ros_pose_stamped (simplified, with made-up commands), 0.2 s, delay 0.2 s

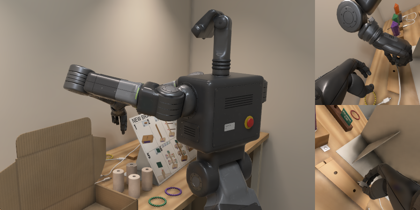R 496 -17 83, 10 27 -96, -89 -41 -21, 6, tips 15 35 124, 24 57 126, 6 56 125, -10 43 56, -22 42 51. L 526 101 145, 8 -10 -99, -84 53 -12, 25, tips 15 -26 125, 24 -67 125, 6 -67 126, -10 -41 66, -21 -39 60. Base. Camera -785 843 604, 79 -57 -22, -58 -81 1
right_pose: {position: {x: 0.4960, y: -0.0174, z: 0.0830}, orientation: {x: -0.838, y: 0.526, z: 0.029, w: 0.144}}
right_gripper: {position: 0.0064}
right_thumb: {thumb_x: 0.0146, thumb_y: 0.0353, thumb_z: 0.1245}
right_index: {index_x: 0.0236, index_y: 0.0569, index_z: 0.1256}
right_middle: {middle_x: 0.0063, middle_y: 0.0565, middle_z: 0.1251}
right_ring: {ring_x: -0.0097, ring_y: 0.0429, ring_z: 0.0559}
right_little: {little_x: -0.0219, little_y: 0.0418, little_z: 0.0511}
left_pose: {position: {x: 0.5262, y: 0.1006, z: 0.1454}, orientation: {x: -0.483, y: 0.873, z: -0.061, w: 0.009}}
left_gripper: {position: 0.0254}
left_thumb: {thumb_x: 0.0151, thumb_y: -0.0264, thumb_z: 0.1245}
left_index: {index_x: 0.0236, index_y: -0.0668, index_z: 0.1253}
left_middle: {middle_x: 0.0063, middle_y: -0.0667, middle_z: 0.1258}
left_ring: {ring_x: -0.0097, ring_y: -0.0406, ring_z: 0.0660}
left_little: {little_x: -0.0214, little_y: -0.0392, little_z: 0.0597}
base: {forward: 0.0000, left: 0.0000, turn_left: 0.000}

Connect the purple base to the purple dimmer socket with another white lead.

right_pose: {position: {x: 0.4957, y: -0.0176, z: 0.0833}, orientation: {x: -0.838, y: 0.526, z: 0.029, w: 0.144}}
right_gripper: {position: 0.0000}
right_thumb: {thumb_x: 0.0154, thumb_y: 0.0465, thumb_z: 0.1212}
right_index: {index_x: 0.0224, index_y: 0.0503, index_z: 0.1234}
right_middle: {middle_x: 0.0059, middle_y: 0.0520, middle_z: 0.1228}
right_ring: {ring_x: -0.0098, ring_y: 0.0431, ring_z: 0.0558}
right_little: {little_x: -0.0213, little_y: 0.0410, little_z: 0.0518}
left_pose: {position: {x: 0.5434, y: 0.1138, z: 0.1469}, orientation: {x: -0.476, y: 0.878, z: -0.054, w: 0.023}}
left_gripper: {position: 0.0250}
left_thumb: {thumb_x: 0.0155, thumb_y: -0.0272, thumb_z: 0.1238}
left_index: {index_x: 0.0235, index_y: -0.0667, index_z: 0.1253}
left_little: {little_x: -0.0212, little_y: -0.0392, little_z: 0.0598}
